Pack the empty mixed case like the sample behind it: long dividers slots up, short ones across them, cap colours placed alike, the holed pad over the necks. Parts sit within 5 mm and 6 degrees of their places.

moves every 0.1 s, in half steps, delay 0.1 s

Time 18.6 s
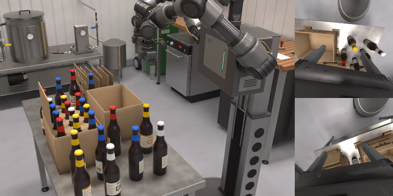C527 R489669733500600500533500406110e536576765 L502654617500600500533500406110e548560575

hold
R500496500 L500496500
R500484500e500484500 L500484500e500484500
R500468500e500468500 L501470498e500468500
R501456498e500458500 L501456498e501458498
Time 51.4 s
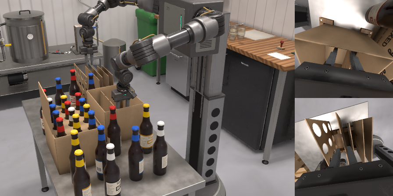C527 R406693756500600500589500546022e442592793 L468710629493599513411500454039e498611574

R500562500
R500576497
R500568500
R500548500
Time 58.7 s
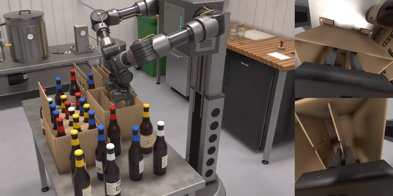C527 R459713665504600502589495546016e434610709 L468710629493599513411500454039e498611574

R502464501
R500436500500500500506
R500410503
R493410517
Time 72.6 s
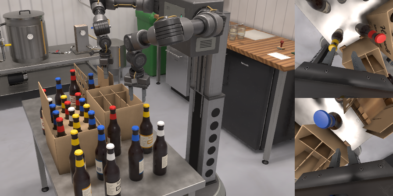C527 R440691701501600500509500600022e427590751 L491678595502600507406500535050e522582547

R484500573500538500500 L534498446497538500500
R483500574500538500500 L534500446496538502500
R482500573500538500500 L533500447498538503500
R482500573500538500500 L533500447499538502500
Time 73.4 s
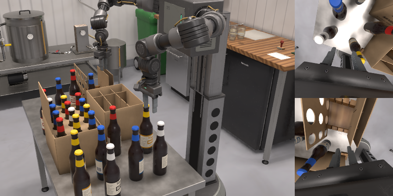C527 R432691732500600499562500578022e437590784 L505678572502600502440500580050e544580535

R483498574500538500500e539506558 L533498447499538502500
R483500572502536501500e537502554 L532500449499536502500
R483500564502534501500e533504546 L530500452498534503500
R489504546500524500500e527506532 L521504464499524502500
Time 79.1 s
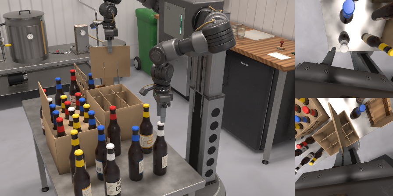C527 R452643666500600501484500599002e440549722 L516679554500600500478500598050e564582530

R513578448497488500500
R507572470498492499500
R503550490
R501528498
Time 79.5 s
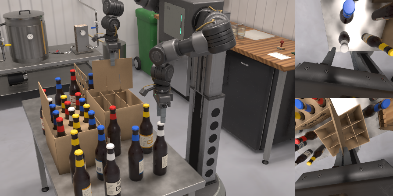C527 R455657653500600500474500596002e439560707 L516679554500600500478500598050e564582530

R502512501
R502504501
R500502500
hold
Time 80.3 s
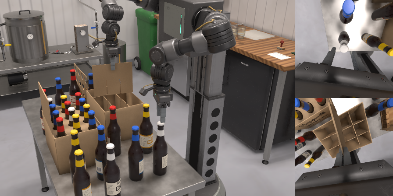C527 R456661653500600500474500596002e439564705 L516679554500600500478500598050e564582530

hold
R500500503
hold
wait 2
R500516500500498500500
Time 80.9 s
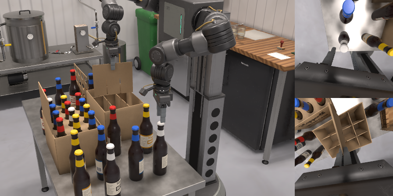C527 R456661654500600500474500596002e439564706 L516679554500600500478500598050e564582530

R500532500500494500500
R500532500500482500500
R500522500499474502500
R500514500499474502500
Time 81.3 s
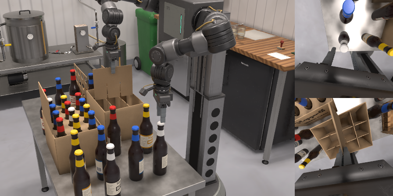C527 R456667653500600500465500594002e438567705 L516679554500600500478500598050e564582530

R500510500500480500500
R500510500500490500500
R500514500
R500516500
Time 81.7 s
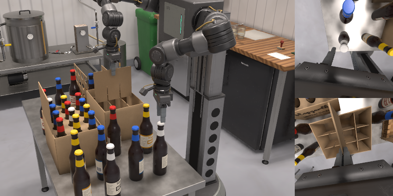C527 R456669653500600500454500589002e438569704 L516679554500600500478500598050e564582530

R500514500
R500508500
hold
R502500501
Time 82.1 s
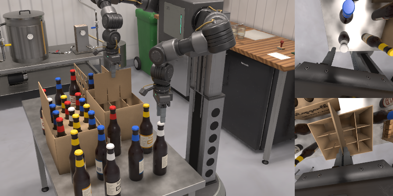C527 R456672653500600500454500589002e438571703 L516679554500600500478500598050e564582530

hold
R500504500
R500530500
R499560502e498538486
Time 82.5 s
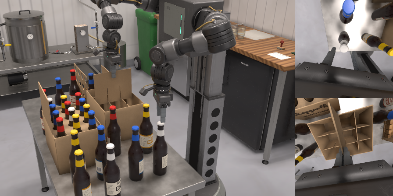C527 R456673653500600500454500589002e437571703 L516679554500600500478500598050e564582530

R499574502500498500500
R500570500
R500556500
R500538500
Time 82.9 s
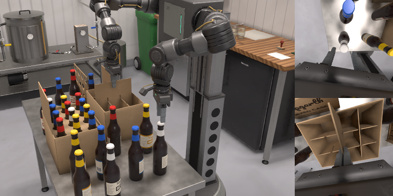C527 R456688653500600500453500588002e437581700 L516679554500600500478500598050e564582530

R502530501
R502534501
R499554502
R499574502
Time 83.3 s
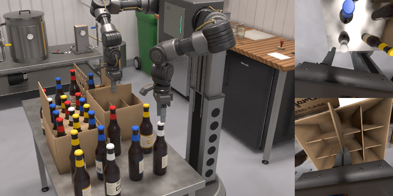C527 R456696653500600500453500588002e437588699 L516679554500600500478500598050e564582530

R500576500
R500568500e504568501
R500548500e503552502
R502528501500500500514e502530504
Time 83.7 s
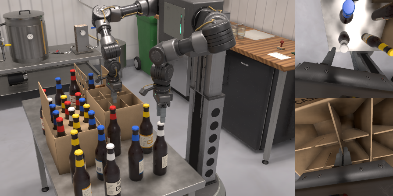C527 R456711653500600500453500588002e438602698 L516679554500600500478500598050e564582530

hold
R500498500
hold
R500494500
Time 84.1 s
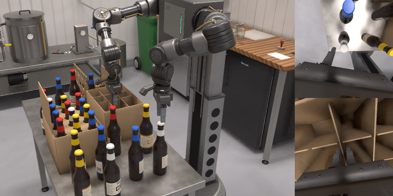C527 R456713653500600500453500588016e438605698 L516679554500600500478500598050e564582530

R500476500
R499452502500500500506
R500422503500502500500
R500406507500504500500
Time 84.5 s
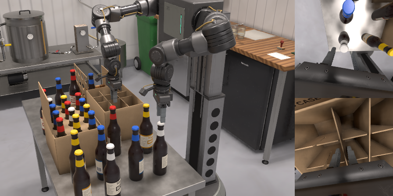C527 R456706654500600500453500589022e437601699 L516679554500600500478500598050e564582530

R496422526500510500500
R490452547500520500500e482458546
R486478571500530500500
R482494586501536498500
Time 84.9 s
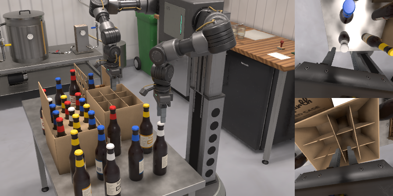C527 R454692661499600500464500593022e434589706 L516679554500600500478500598050e564582530

R484500590501536498500
R483502592500538500500
R483500592500538500500
R484500590501538498500e490496589
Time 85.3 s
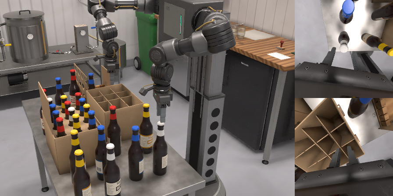C527 R450691680500600500491500600022e428589724 L516679554500600500478500598050e564582530

R483500589501538498500e494492590
R482500590500538500500
R483500592500538500500
R485502593500538500500
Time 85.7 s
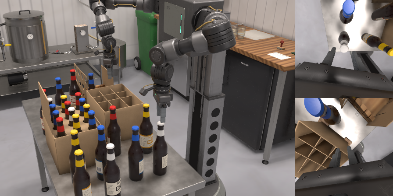C527 R446691700500600500520500598022e427588745 L516679554500600500478500598050e564581530

R483500589502538501500
R484500587502538501500
R484500590501538498500e531516604
R482500590501536498500
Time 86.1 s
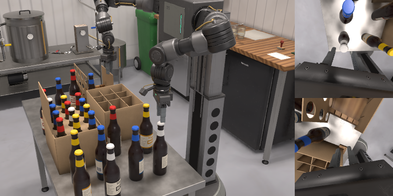C527 R443691719500600500547500588022e430589767 L516679554500600500478500598050e564581530

R483500592500538500500
R484500590500538500500
R483500592500538500500
R483500589500538500500
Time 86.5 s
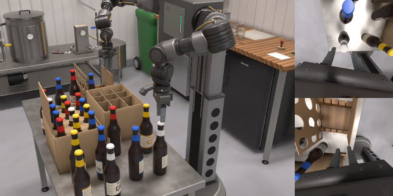C527 R439692739500600500570500571022e440591789 L516679554500600500478500598050e564582530

R482500586502536501500
R484500577502534501500
R489504556500524500500
R494506535500514500500
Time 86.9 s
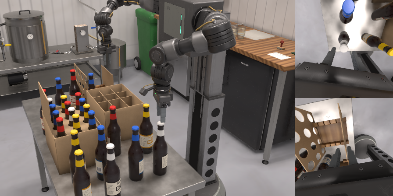C527 R435692757500600500586500551022e451593805 L516679554500600500478500598050e564582530

R497506518502508501500
R497504508
hold
hold
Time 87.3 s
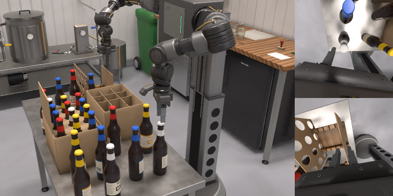C527 R434693760500600500589500546022e455593809 L516679554500600500478500598050e564582530

R502500501
hold
R500502500
R500518500
R500536500
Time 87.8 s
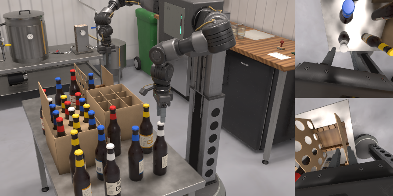C527 R434693760500600500589500546022e455593809 L516679554500600500478500598050e564582530

R500560500
R498576499
R499568502
R500548500
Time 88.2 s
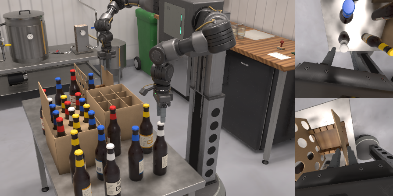C527 R434705760500600500589500546022e452598805 L516679554500600500478500598050e564582530

R502524501
hold
hold
R501500498500502500478
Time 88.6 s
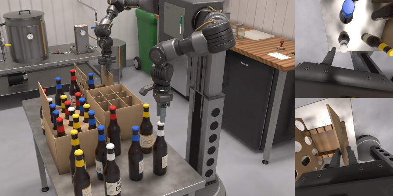C527 R434712760500600500589500546022e450601804 L516679554500600500478500598050e564582530

hold
hold
hold
R500494500
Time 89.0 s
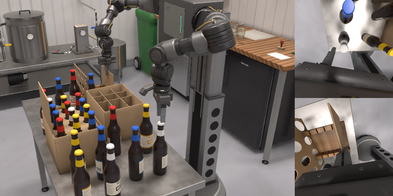C527 R434712760500600500589500546003e450601803 L516679554500600500478500598050e564582530

R500476500
R500454500
R501426498498498499500
R502404494
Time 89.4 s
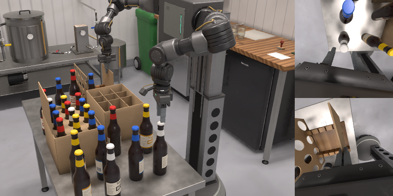C527 R434707760500600500589500546002e452599805 L516679554500600500478500598050e564582530

R506396482500492500500
R510396465503484500500
R513404448501478498500e477456474
R512412435501472498500e465450460
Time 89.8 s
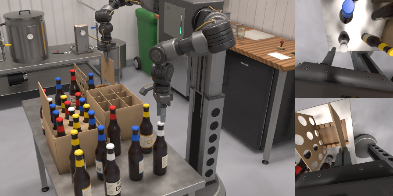C527 R435685756499600500586501551002e455592808 L516679555500600500478500598050e564582530

R514418426501470498500e459440448
R519420422501468498500e459428438
R520420421500468500500e463420431
R520420421500468500500e470420429
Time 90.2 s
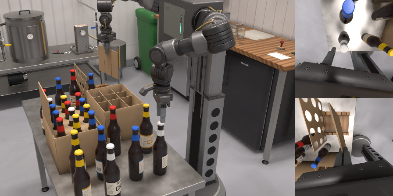C527 R438667741500600500573500569002e447579798 L516679554500600500478500598050e564582530

R519422422500470500500e481412427
R519426422500470497500e488416425
R519434415500468497500e487428419
R522450408498468499500
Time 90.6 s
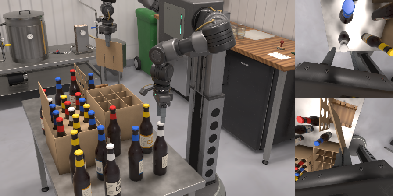C527 R443650725500600500555500584002e442561782 L516679554500600500478500598050e564582530

R524472399500466500500
R523492396500464500500
R523500393498464499500e484484385 L500500500
R524500392497466500500e493484387
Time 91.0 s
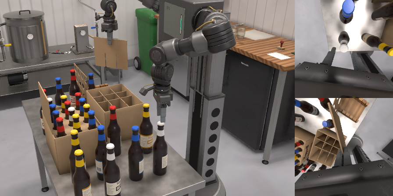C527 R448643704500600501532499595002e438552759 L516679554500600500478500598050e564582530

R526500393499468502500
R527500394500470500500
R526498393498472499500
R525500394498472499500
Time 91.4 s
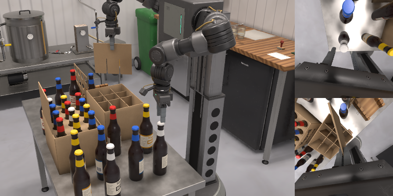C527 R454643680500600501508499600002e438550734 L516679554500600500478500598050e564582530

R523500393497472500500e525496397
R523502396499474502500
R524506399499478502500
R523520403500480500500
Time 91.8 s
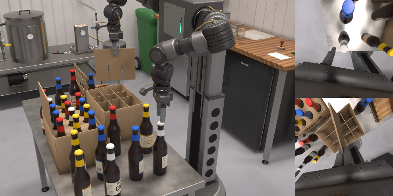C527 R459643657500600501487499599002e443549711 L516679554500600500478500598050e564581530

R517550421498484499500
R512576442497488500500
R506572467499492502500
R501552488
